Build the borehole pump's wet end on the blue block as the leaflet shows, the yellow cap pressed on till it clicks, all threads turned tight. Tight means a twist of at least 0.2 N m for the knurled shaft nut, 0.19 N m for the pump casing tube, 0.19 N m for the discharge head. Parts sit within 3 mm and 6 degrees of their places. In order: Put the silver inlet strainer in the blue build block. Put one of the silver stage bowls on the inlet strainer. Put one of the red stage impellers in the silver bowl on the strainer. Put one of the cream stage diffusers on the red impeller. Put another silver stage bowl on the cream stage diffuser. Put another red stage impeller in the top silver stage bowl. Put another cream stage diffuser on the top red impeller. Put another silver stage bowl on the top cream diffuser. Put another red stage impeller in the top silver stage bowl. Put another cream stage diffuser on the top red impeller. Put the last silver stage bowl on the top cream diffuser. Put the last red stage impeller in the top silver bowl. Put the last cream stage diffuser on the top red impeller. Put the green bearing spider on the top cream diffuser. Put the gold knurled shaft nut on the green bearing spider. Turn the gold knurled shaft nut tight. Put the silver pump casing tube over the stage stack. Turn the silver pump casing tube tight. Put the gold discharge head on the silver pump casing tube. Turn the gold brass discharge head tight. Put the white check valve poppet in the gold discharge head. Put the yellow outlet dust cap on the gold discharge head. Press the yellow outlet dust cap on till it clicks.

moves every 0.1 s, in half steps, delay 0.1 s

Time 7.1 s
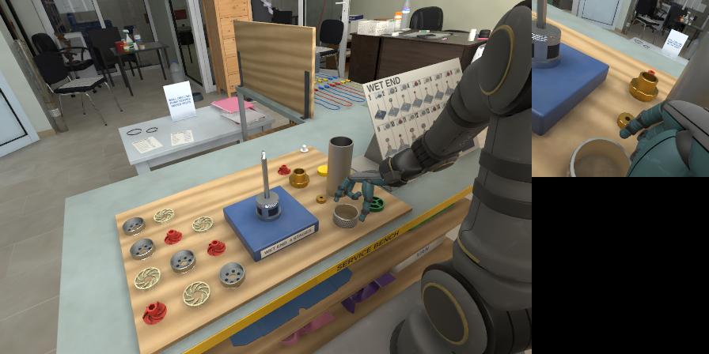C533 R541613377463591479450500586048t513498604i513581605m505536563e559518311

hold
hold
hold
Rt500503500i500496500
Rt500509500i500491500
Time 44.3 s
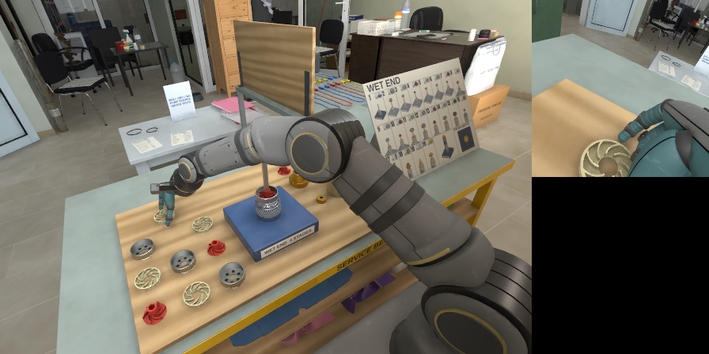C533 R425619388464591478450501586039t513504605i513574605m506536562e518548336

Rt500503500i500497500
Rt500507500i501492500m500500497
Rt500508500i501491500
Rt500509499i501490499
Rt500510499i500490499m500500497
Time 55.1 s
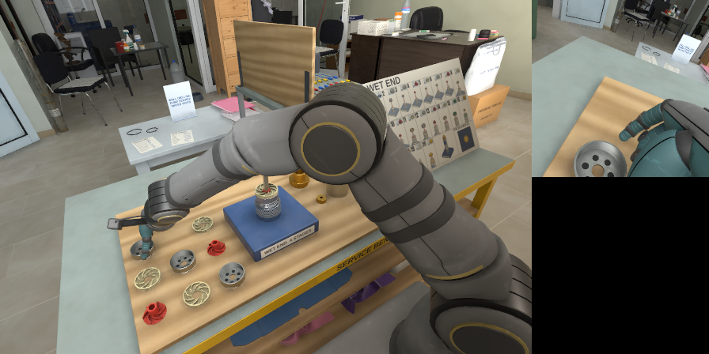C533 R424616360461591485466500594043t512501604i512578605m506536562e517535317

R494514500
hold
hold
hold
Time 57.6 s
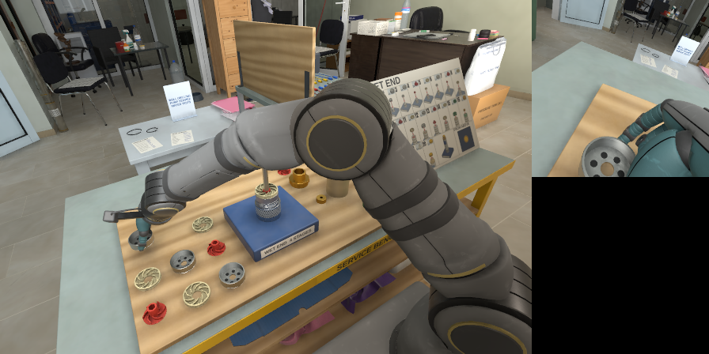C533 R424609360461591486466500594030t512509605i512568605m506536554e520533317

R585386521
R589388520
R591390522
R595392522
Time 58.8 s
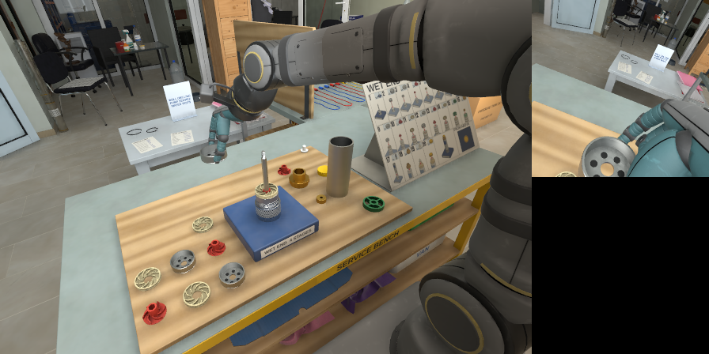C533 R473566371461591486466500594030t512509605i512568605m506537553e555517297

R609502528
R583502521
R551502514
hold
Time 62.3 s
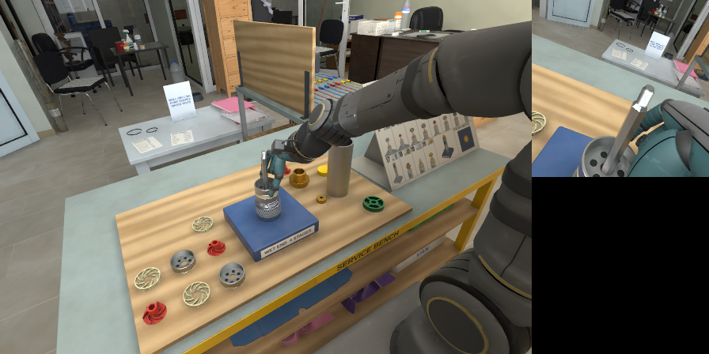C533 R495592376460591486467500594030t513509605i513568605m506537553e558517297

R498500500e516500509
Re516502509
hold
Re516502511
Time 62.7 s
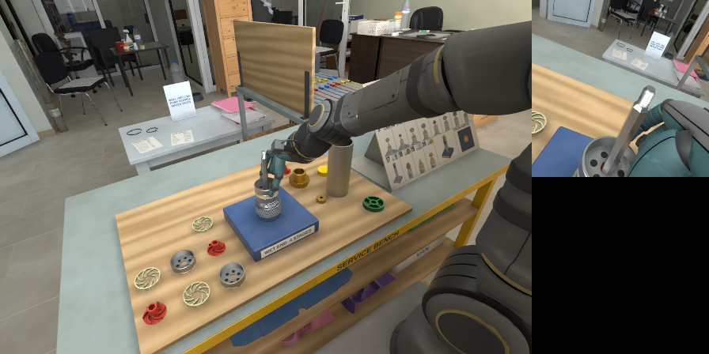C533 R494592376461591486467500594030t513509605i512568605m506537553e560517298

hold
Rt500507500i501494500e519502513
Rt500502500i500499500
R500498502t500499500i500501500
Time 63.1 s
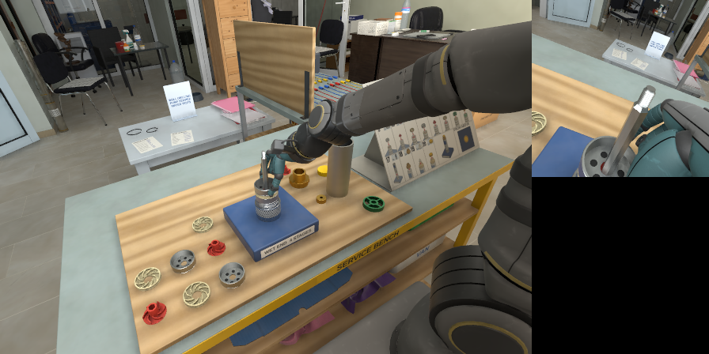C533 R494592376461591486467500594031t513509605i513569605m506537553e563517300

Rt500498500i500501500
R500496502t500498500i500502500
R500492502t500497500i500502500
R500484502t500494500i500507500m500499502
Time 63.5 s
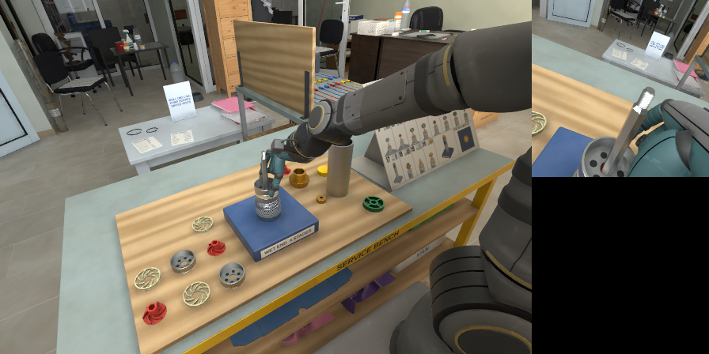C533 R494591376461591486467500594034t513507605i512571605m506537553e564517300

R500466502t500494500m500500505
R500444500m500499506
R502410500m500499506
R500384498m500500505
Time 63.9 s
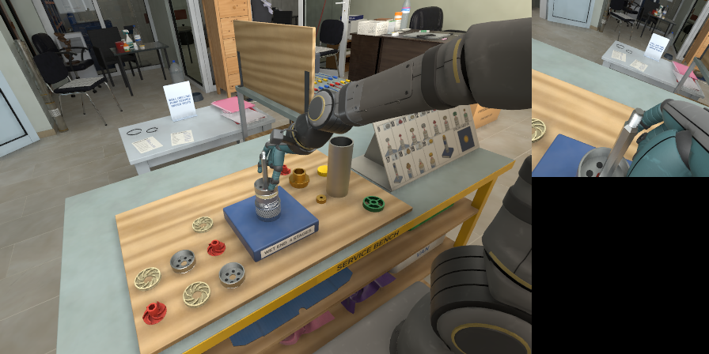C533 R494585376460591486467500594042t513501605i512577605m506537558e565517299

R496368494
R483376481
R458416452500506500500
R435464423500512500500
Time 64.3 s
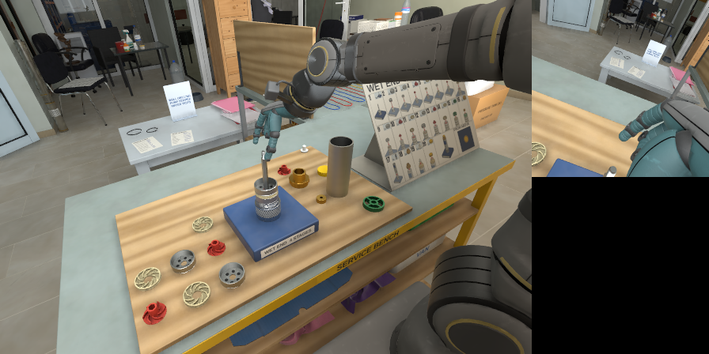C533 R493566374460591486467500594043t513501605i512577605m506537562e568518295

R418508405500518500500
R414534399500518500500
R414554401498518502500
R418566403498518502500
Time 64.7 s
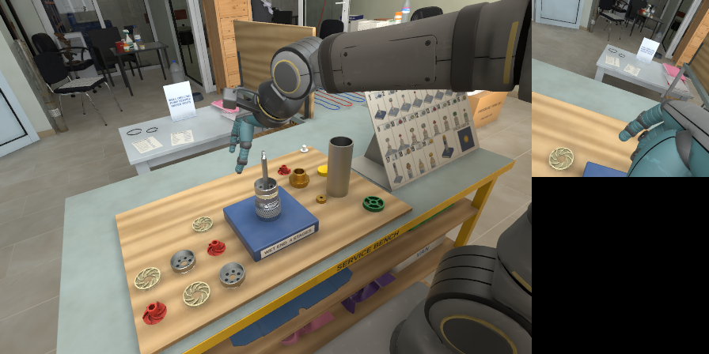C533 R480566360460591490475500597043t513501605i512577605m506537562e568518290

R420576407498516502500
R422582409500516502500
R424588413500514502500
R427592415498514502500
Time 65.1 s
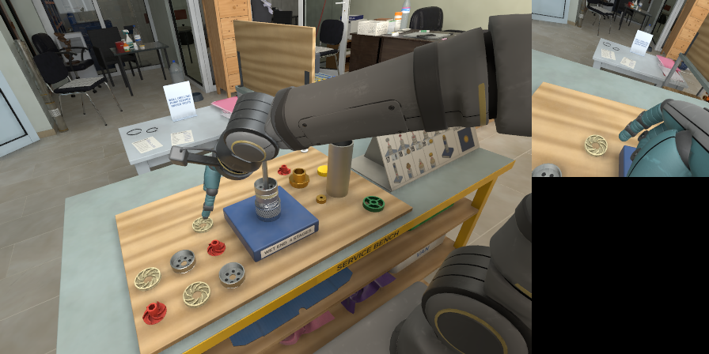C533 R467578345459591494485500599043t513501605i512577605m506537562e562517289

R429594415498514502500
R431594417498516502500
R431592417500516502500e401516582
R433584425500516502500
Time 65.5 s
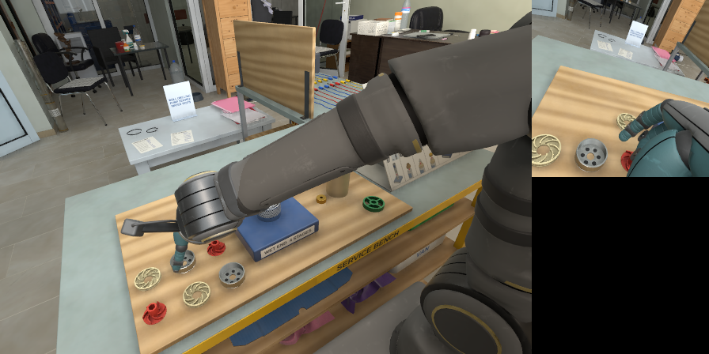C533 R456594331459591497493500600043t513501605i512577605m506537562e551517296

R445570438500512502500
R462552455500508502500
R479530475
hold
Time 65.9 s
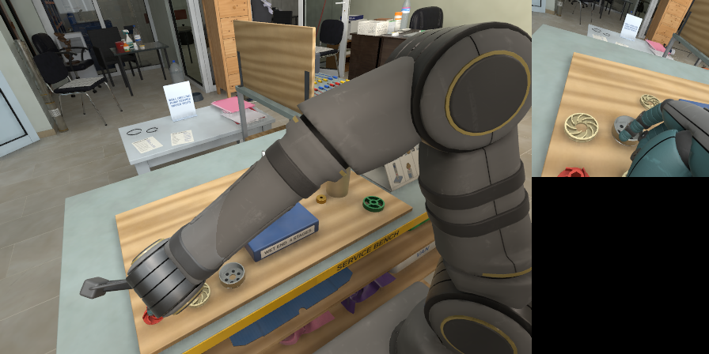C533 R447605322458591499499500600043t513501605i512577605m506537562e536521307

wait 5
R502498502
hold
hold
R496510504t500503500i500496500
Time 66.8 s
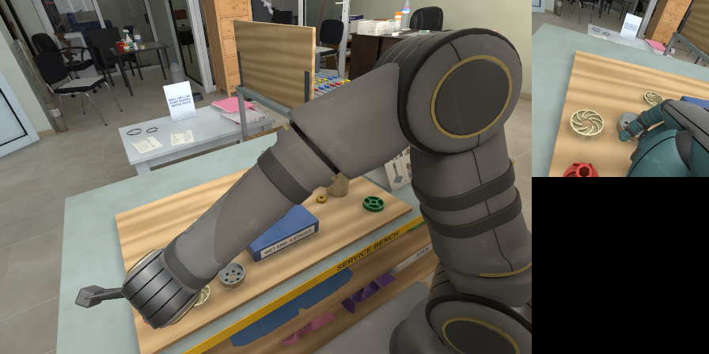C533 R446606321458591500500500600043t513501605i512577605m506537562e534522307

R490524504t500509500i500490500
R482540505t500511500i500487500
R478550505t500510500i500488500
R478548505t500509500i500495500
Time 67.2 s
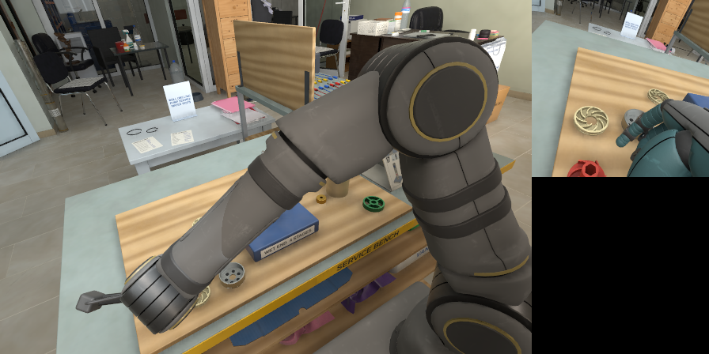C533 R444610321458591500500500600030t513509605i512567605m506537562e531524309

R482542505t500504500i500498500
R488528502t500501500i500495500
Ri500498500
Rt500500499
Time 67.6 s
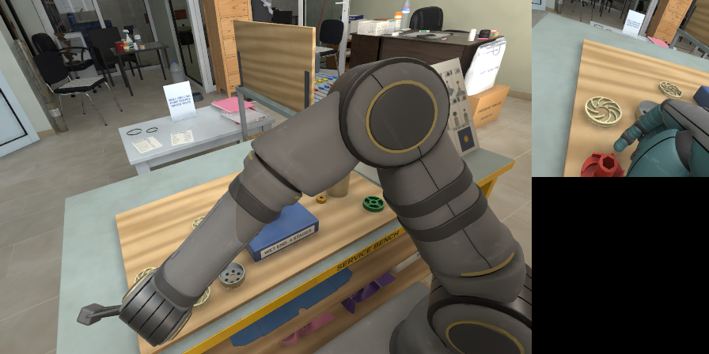C533 R442617321458591500500500600022t513514605i512561605m506537562e525528311

Rt501506499i501496499
Rt500502500i500499500
Rt500502500i500498500
hold
Rt500504500i500496500
Ri500496500
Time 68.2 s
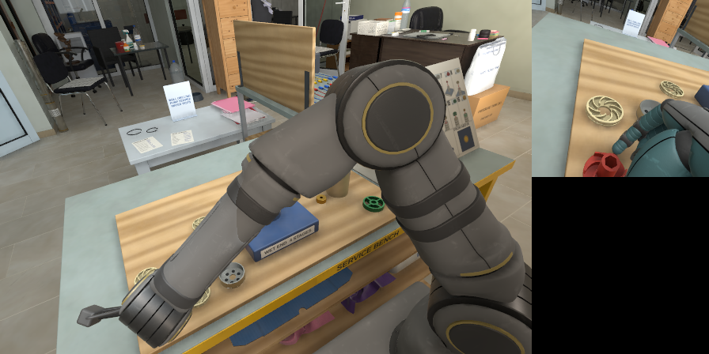C533 R441617321458591500500500600018t513517604i513559605m506537562e524528311

Rt500504500i500496500
Rt500504500i500496500
Rt500504500i500496500
Ri500495500
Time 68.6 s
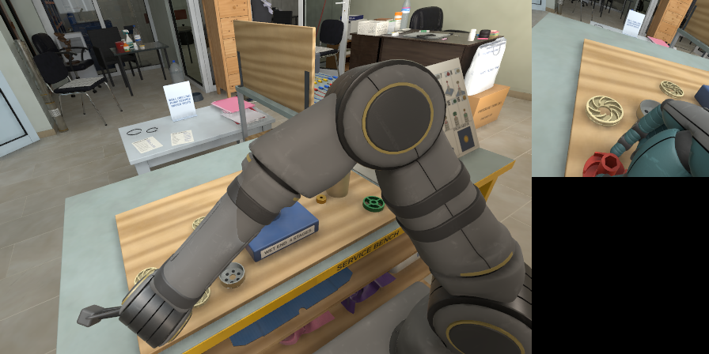C533 R441617321458591500500500600011t513522604i513554605m506537562e524528311

Rt499504500i500495500
Rt500504500i501495500
Rt500504500i501495500
Ri501496499
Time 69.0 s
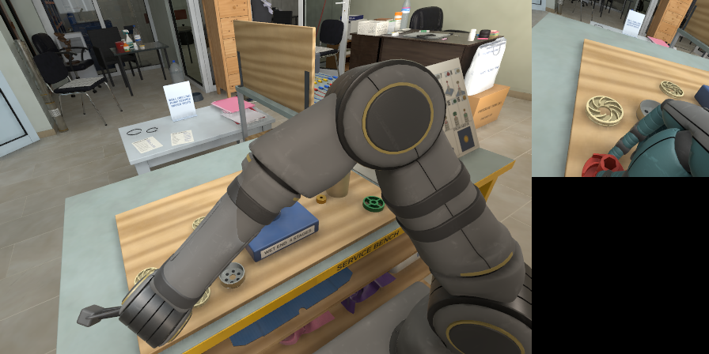C533 R441617321458591500500500600006t513525605i513550606m506537562e524528311

Rt501507498i501493497m500500498
Rt501509497i501491496m500500497
hold
Rt501511497i502490497m500500497
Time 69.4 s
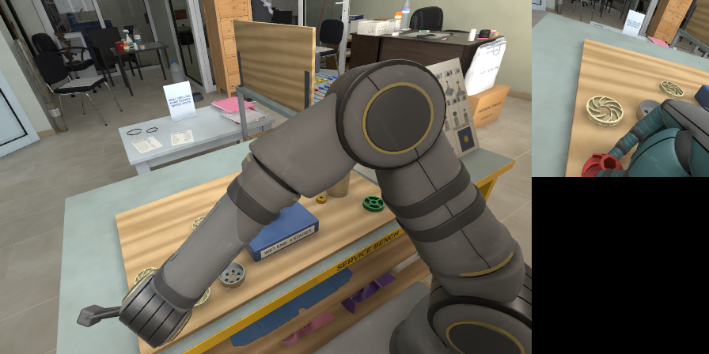C533 R441617321458591500500500600004t513525604i513548605m506537560e524528311

hold
Rm500500497
hold
hold
